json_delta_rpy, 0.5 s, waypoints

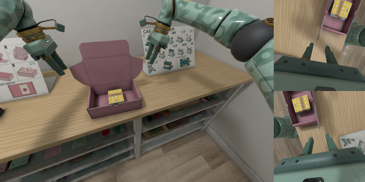R 670 -215 186, 0 32 -95, 100 -2 0, 42. L 674 174 189, -1 -20 -98, -100 -4 2, 40. Base. Head -16 42. Camera 228 -23 406, 71 -20 -67, -27 -96 0

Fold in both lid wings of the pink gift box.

{"right": {"position": {"x": -0.1, "y": -0.2, "z": 0.0}}, "left": {"position": {"x": 7.6, "y": -1.7, "z": -1.5}, "rotation": {"roll": -0.1, "pitch": -1.2, "yaw": -3.1}}, "head": {"pan": 0.1, "tilt": 0.0}}
